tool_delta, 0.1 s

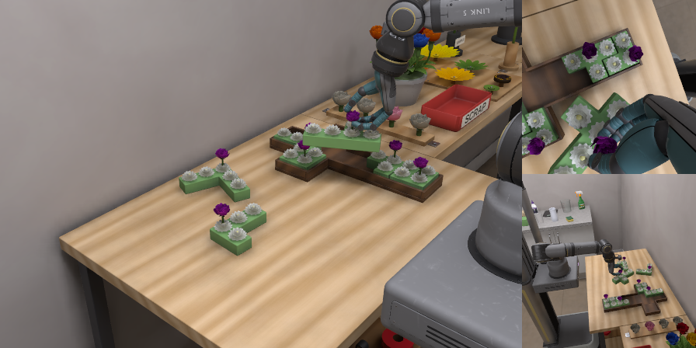R 172 471 1056, -74 61 28, 57 79 -23, 17, tips 12 25 105, 18 54 105, 3 55 105. Base. Camera 647, -1 49 87, 100 1 0

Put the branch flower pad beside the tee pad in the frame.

R565502508501530523486t501509498i500494498m500498499 B500500500
